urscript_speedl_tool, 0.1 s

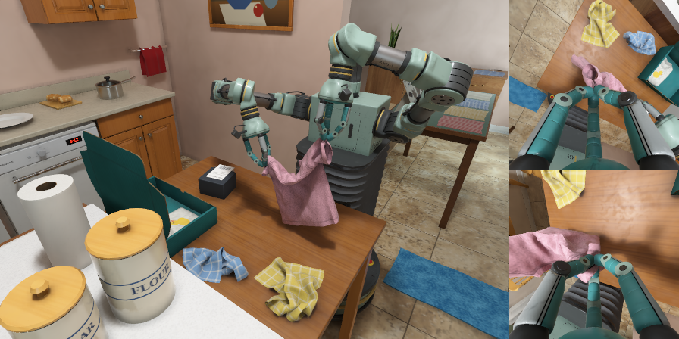R 24 472 878, 26 90 -34, -32 42 85, 0, tips 0 -7 147, 6 3 148, -9 5 148. L 196 329 764, -16 97 -21, -86 -24 -45, 0, tips 0 8 147, 4 -6 148, -6 -5 147. Base. Camera 710, -1 50 87, 100 1 0

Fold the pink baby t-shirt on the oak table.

speedl(in_tool([0.013, 0.014, -0.131, -0.25, 0.35, -0.02]), a=5) # right
rq_move(167) # right
set_thumb([0.000, 0.000, 0.000]) # right
set_index([0.000, 0.000, 0.000]) # right
set_middle([0.000, 0.000, 0.000]) # right
speedl(in_tool([-0.001, -0.003, 0.012, -0.01, -0.02, -0.07]), a=5) # left
rq_move(171) # left
set_thumb([0.000, 0.000, 0.000]) # left
set_index([0.000, 0.000, 0.000]) # left
set_middle([0.000, 0.000, 0.000]) # left
set_base([0.000, 0.000, 0.00])
